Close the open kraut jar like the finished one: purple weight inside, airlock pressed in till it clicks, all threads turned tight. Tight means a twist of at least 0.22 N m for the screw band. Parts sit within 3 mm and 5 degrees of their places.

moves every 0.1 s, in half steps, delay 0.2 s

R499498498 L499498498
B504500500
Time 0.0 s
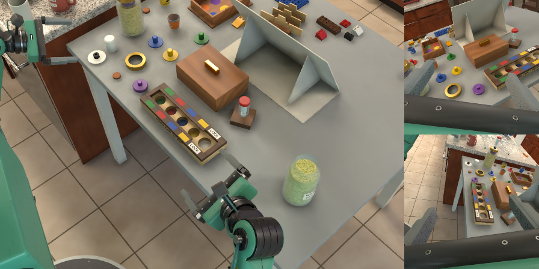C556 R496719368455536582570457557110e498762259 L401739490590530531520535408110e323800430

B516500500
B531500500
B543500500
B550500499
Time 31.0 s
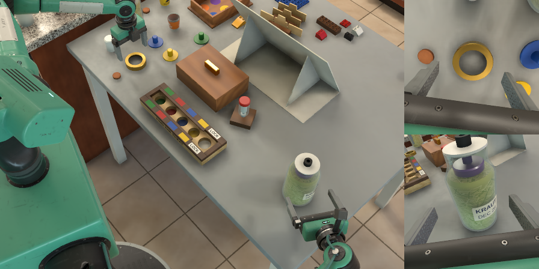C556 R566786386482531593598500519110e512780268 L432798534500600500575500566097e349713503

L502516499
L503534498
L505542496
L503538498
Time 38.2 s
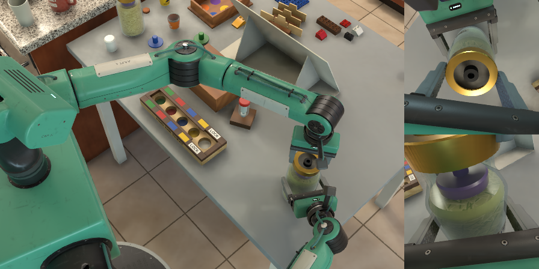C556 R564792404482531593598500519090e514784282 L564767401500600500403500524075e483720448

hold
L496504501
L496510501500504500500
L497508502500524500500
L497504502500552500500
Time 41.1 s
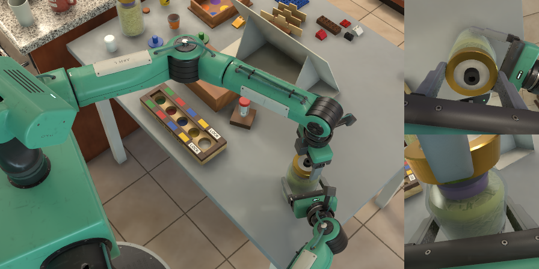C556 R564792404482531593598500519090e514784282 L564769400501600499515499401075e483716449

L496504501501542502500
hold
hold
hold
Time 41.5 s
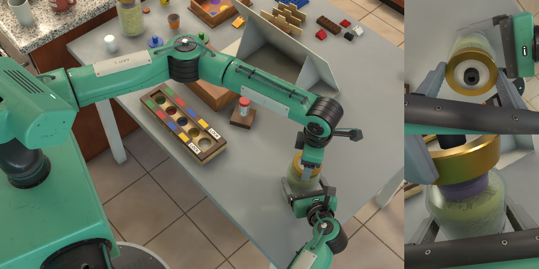C556 R564792404482531593598500519090e514784282 L564769400500600499473499404075e483716449

L497498500500500500500
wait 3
L497498500500500500512
hold
hold
L497498502
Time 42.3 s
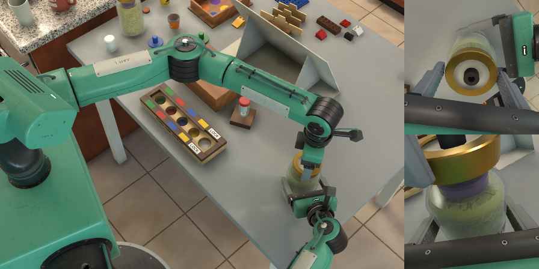C556 R564792404482531593598500519090e514784282 L564769400500600499473499404087e483716448

L497498502502490499500
L497500502502466499500
L496502501500436500500
L496500501500410500500
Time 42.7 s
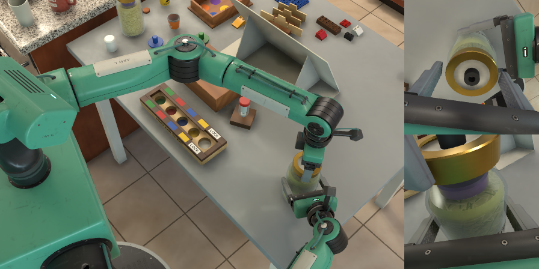C556 R564792404482531593598500519090e514784282 L564769401500600500478500402087e483716448

L497496502502396499500e504502492
L498496501502390499500
L497496500499388498500e504498495
L496498498499386498500
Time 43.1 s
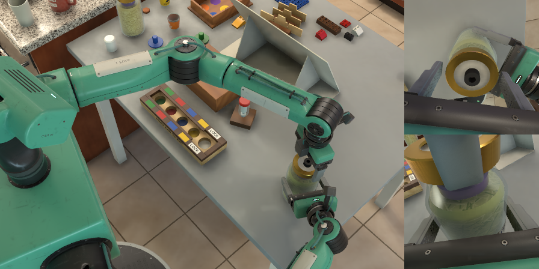C556 R564792404482531593598500519090e514784282 L564769401500600500543500410087e483717448

L497496502502388499500
L498498501500388500500e501500494
L497498500500388500500
L497496500502388499500
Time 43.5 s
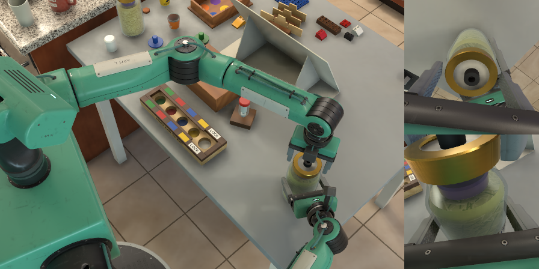C556 R564792404482531593598500519090e514784282 L564769401500600500595500469087e483717448

L496498501502390499500
L496498501499390498500
L497498500499388498500e499502498
L497500500500388500500
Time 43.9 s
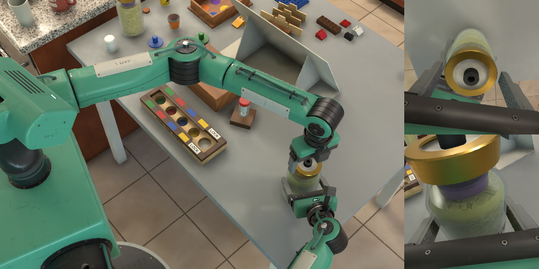C556 R564792404482531593598500519090e514784282 L564769401500600500588500548087e484718448

L497498500502388499500
L496498501502390499500
L496498501499388498500e504506495
L498498501499388498500
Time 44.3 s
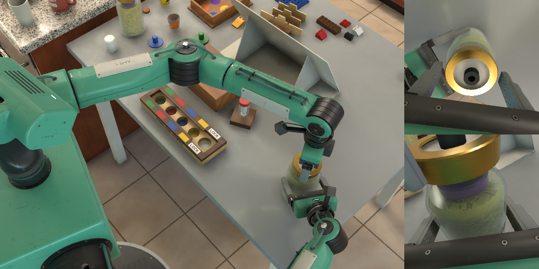C556 R564792404482531593598500519090e514784282 L564769401500600500535500594087e484718448

L498498501499386498500e502502496
L497500500502388499500
L496496501502388499500
L497496500499390498500e500504497
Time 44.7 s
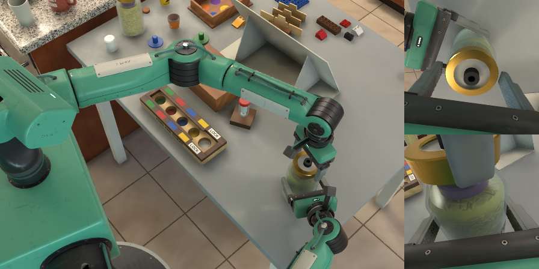C556 R564792404482531593598500519090e514784282 L564770401500600500446500584087e483719448

L497498502499390498500
L497498502502388499500
L497498500502396499500
L497498500499412498500e502502496
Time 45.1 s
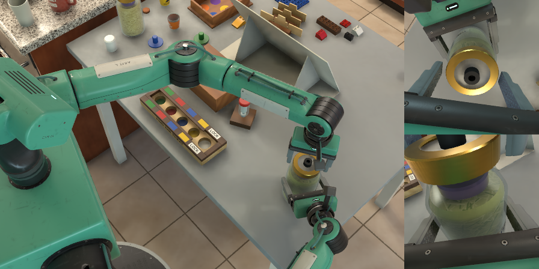C556 R564792404482531593598500519090e514784282 L564769401500600500404500529087e483720448

L497498500499434498500
L496498501500460500500
L497500500500480500493
L497498500500490500500
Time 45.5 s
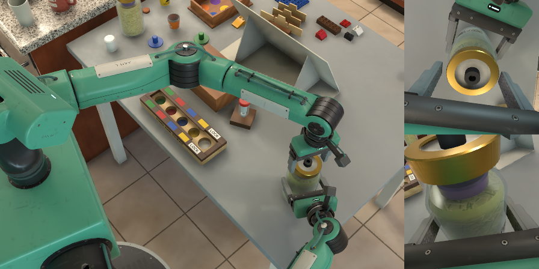C556 R564792404482531593598500519090e514784282 L564769401500600500407500463087e483721448

L497498500500494500493
hold
L498498501500500497493
hold
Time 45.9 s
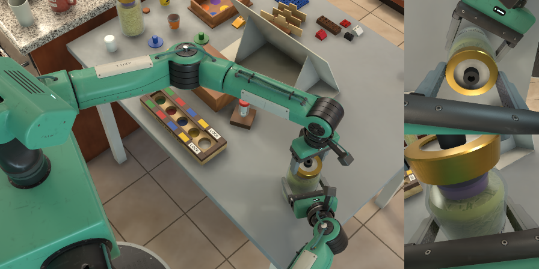C556 R564792404482531593598500519090e514784282 L564769400499600500410499456076e484721447

hold
L498498501
hold
hold
L498498501500526500500
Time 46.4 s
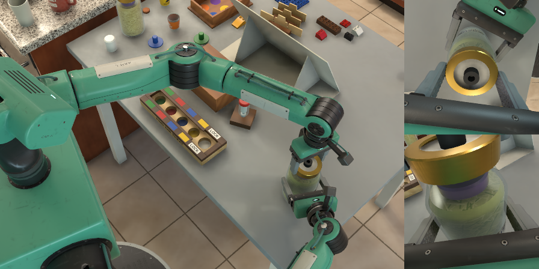C556 R564792404482531593598500519090e514784282 L564769401500600500410500456075e483721448

L497498502500554500500
L497500502500582500500
L497500502500598500500e502492499
L497500502500604500500
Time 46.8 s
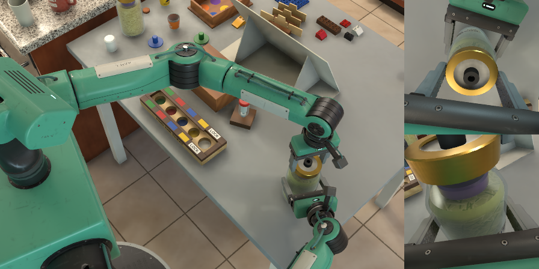C556 R564792404482531593598500519090e514784282 L564769401500600500402500480075e483721448

L497500502500606500500
L497500502500606500500
L497500502501606502500e501496494
L497500502501606502500
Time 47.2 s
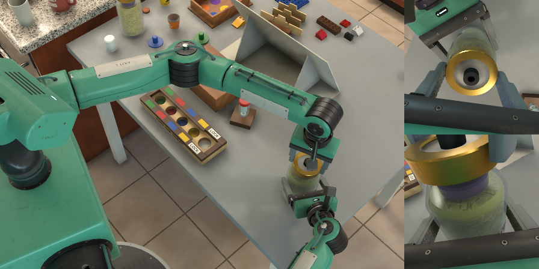C556 R564792404482531593598500519090e514785282 L564770401500600500415500553075e483720448

L497500502501606502500
L497500502501606502500e504496492
L497500502501606502500
L497500502501606502500
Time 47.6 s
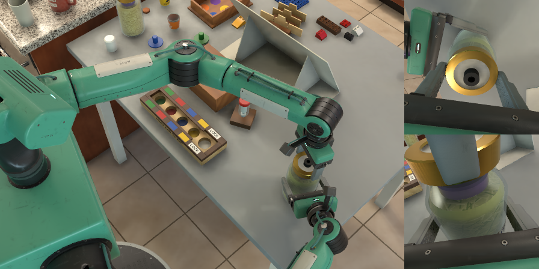C556 R564792404482531593598500519090e514784282 L564770400501600500476501597075e483720448

L495500504501606502500e502492496
L497500502501606502500
L497500502501606502500
L497500502501606502500
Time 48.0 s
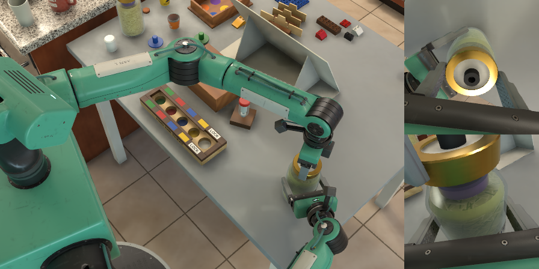C556 R564792404482531593598500519090e514784282 L564770400500600499551500586075e483718448

L497500502500606500500
L497500502500606500500e502498496
L495500504501606502500
L495500504501606502500
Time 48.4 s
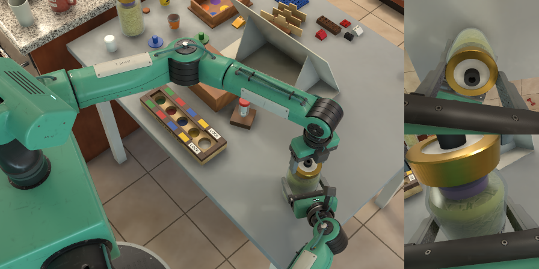C556 R564792404482531593598500519090e514784282 L564770400500600500597500526075e483718448

L497500502500606503500e503494493
L497500502500606503500
L497500502501602502500
L497500502501588502500
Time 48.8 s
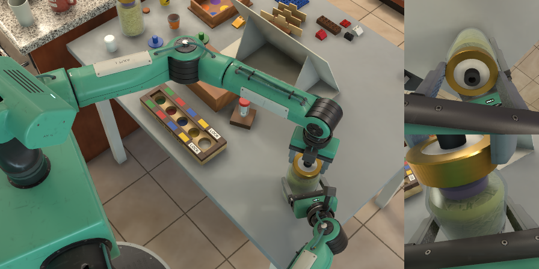C556 R564792404482531593598500519090e513784282 L564770400500600499587499451075e483717449

L497500502501574502500
L497500502501556502500
L497498502503542500500
L497498502503532500504e501492494
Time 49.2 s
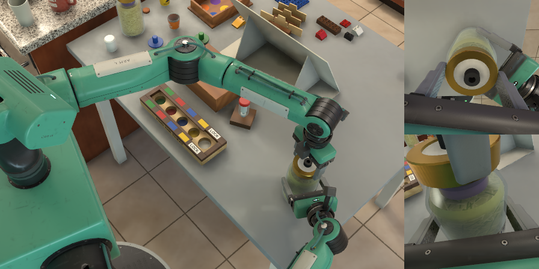C556 R564792404482531593598500519090e514784282 L564770400500600499544499410075e483717449

L497498502500528500500
L497498502500520500500
L494498502501512502500
L494498502
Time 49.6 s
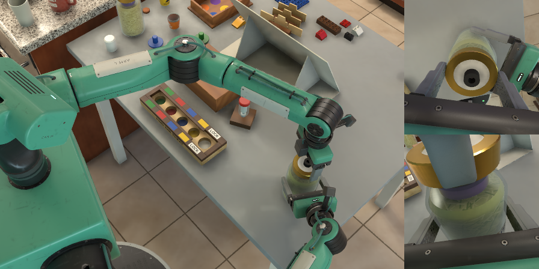C556 R564792404484531594598500517090e513784282 L564770400500600500526500403076e483716449

hold
L497498502500502500504
hold
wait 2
L497498502500508500500
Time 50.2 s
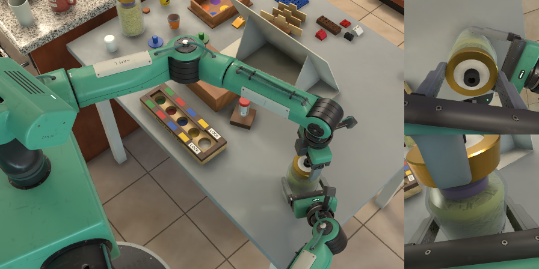C556 R564792404483531594598500518090e514784282 L564770400500600500520500402074e483716448

L497498502500514500500
L496498501500516500500
L496498501500516500500
hold
hold
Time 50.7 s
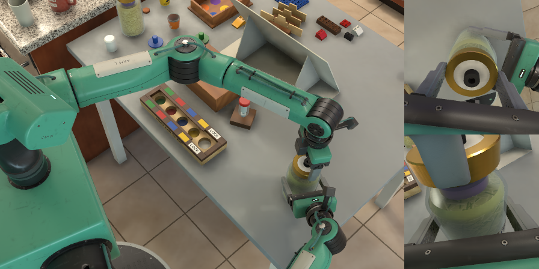C556 R564792404484531594599500517090e513784282 L564770401500600500516500401074e483717448

L496498501500508500516
hold
hold
hold
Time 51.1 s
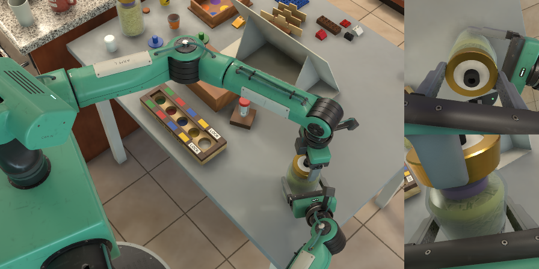C556 R564792404485531594599500516090e513784282 L564770401500600500513500401075e483717448

L497494500
L497476500
L497454502
L491440511
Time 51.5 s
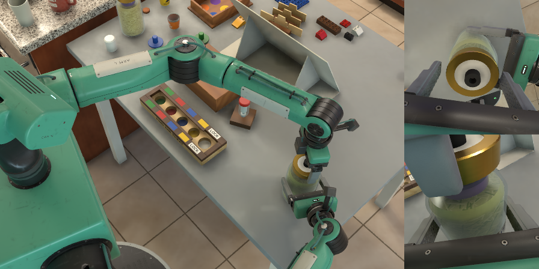C556 R564792404482531593598500519090e514784282 L564770401500600500510500401090e483717448

L483442525
L469470552e479486550
Re501500504 L456504576500500500468e464502573
L448524592e455516584
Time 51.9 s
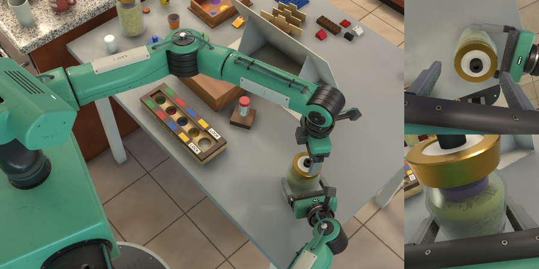C556 R564792404482531593598500519090e514784282 L563760403500600500510500400090e482712451

L446530593501502502500e450522581
L448526592e446518576
L447528590e446518571
Re502500506 L448528589e442518567
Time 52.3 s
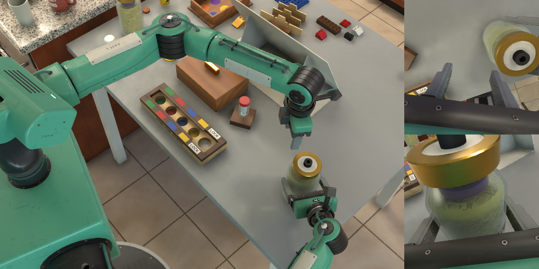C556 R564792404482531593598500519090e514784282 L555762418500600500510500400058e473713468

L448528592e441516562
L448526589500502500500
L448532589
L448528589
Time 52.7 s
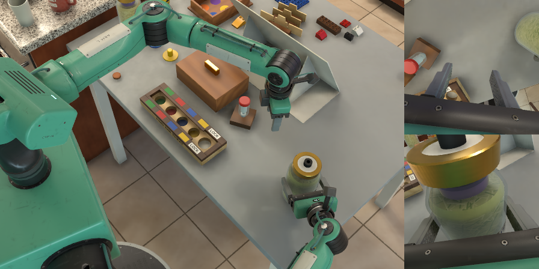C556 R564792404482531593598500519090e514784282 L543769440500600500509500400058e460716483

L450528588498500501500
L452528584
L458526575500502500500e448508530
L467520556e465502520
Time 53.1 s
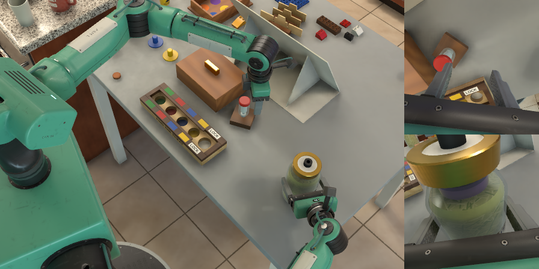C556 R564792404482531593598500519090e514785282 L533776459500600500508500400058e446720495

L475512538
L487504517
hold
hold
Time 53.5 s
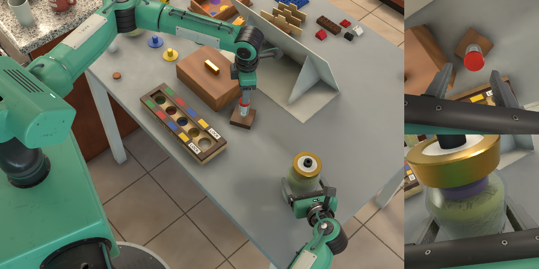C556 R564792404482531593598500519090e513784282 L526780471500600500507500400058e436721500

L499498498
hold
L499498498
L500498497
hold
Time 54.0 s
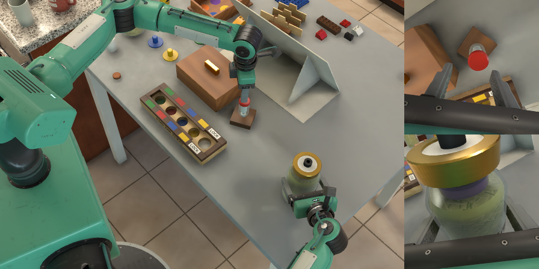C556 R564792404482531593598500519090e514784282 L525780472500600500507500400058e436721500

hold
hold
L503516493
L508536487
L508546487
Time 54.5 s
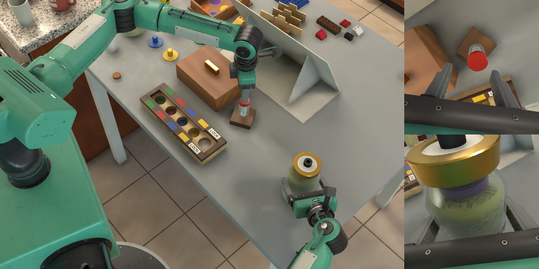C556 R564792404482531593598500519090e513784282 L526780472500600500507500400058e436721500

L503544493
L498540497
L496536498
L499520498
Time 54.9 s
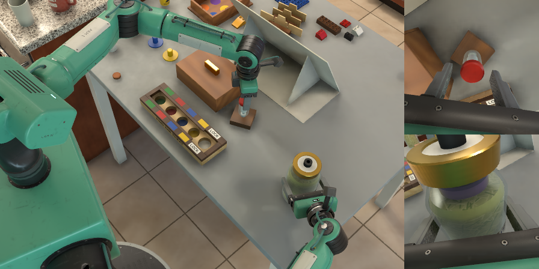C556 R564792404482531593598500519090e514784282 L527788470500600500507500400058e438726499

hold
hold
L497498500
L497498500500500500460
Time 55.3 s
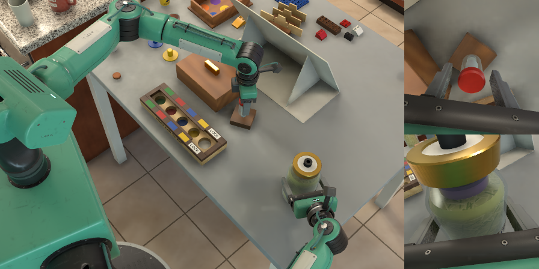C556 R564792404482531593598500519090e513784282 L527794470500600500507500400058e439728498

L497498500500500500460
L497498500500500500460
L497498500500500500490
L499496498500500500490
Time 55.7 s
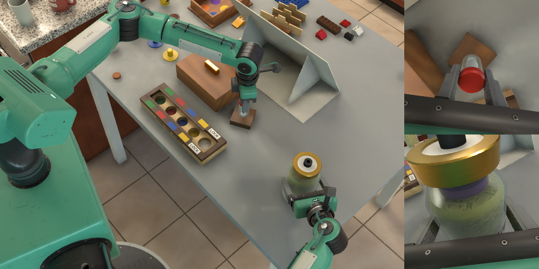C556 R564792404482531593598500519090e514784282 L527794470500600500507500400035e438728498

L499478498500500500490
L499456498
L499438498e506472501
L501432492e509468499
L513434471500502500500e526468488
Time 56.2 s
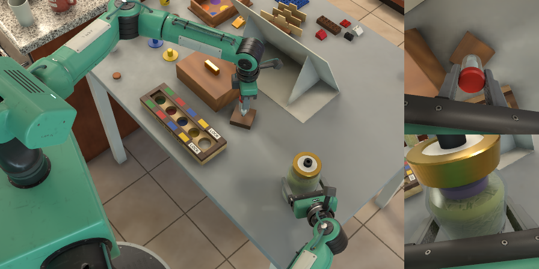C556 R564792404482531593598500519090e513784282 L527788470500600500507500400035e438727498

L525440450500504500500
L537442431500504500500
L540446422500506500500
L541448416500506500500
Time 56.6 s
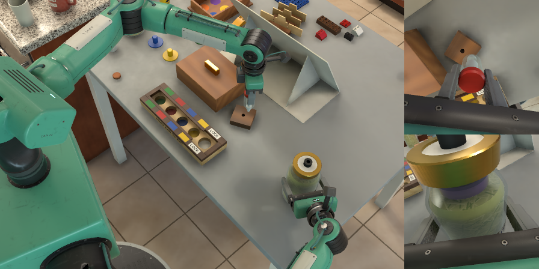C556 R564792404482531593598500519090e513784282 L531775463500600500505500400035e442720497

L542450415500506500500
L542452418e565474446
L543452417500504497500
L542454415
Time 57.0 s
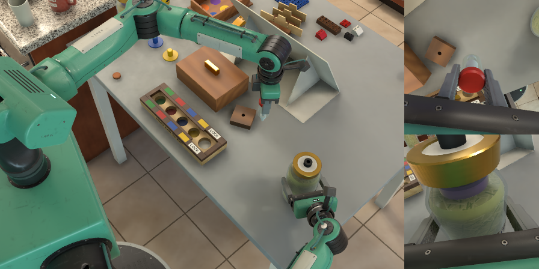C556 R564792404482531593598500519090e513784282 L540765445499600500501500400035e455716488

L541454416500504500500
L542454415500504500500
L543454417500504500500e554470421
Re502500506 L542454415499504498500
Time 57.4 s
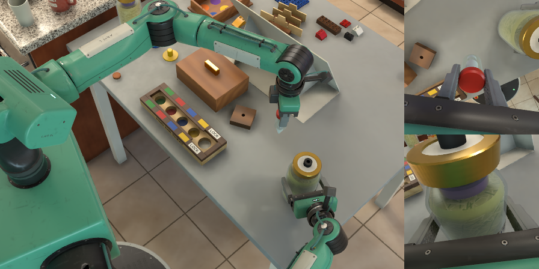C556 R564792404482531593598500519090e513784282 L550755427500600500499500400035e467710475

L542454418500506497500
L540454422
L532466432500504500500
L522484452
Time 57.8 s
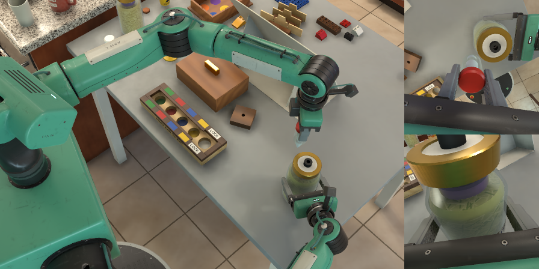C556 R564792404482531593598500519090e513784282 L558747412500600500496500400035e478703459

L512504472
hold
L499502498
hold
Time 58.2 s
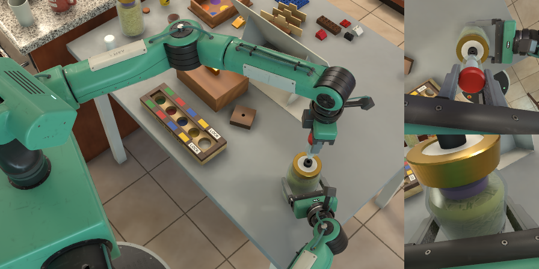C556 R564792404482531593598500519090e513784282 L564744401500600500494500400035e483702447

hold
hold
hold
L495498504
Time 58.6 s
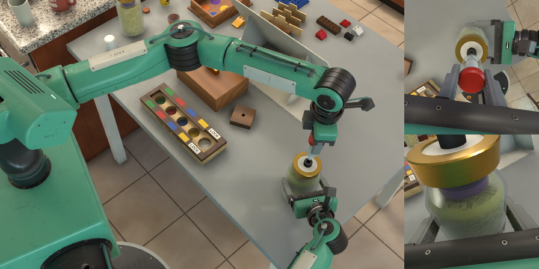C556 R564792404482531593598500519090e513784282 L564744400500600500494500400035e484702446

L494498505
hold
hold
hold
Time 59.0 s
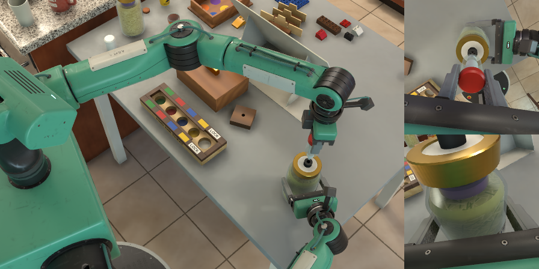C556 R564792404482531593598500519090e513784282 L564744401500600500494500400035e483702447

hold
L497506500
L496512498
L496514498
